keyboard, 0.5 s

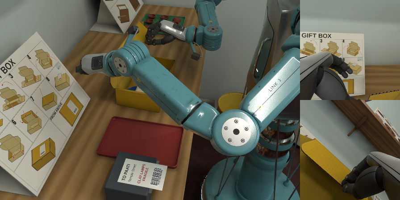R -2 505 945, -76 62 21, -59 -79 17, 0, tips 14 42 124, 21 50 126, 4 50 125. L -145 481 731, 1 71 71, 100 0 -2, 66, tips 15 -6 124, 21 -87 125, 4 -87 125. Base. Camera 700, 0 64 77, 100 0 0

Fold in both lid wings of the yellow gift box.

R> f1 thumb 0 -4 2 index 0 3 1 middle 0 1 0
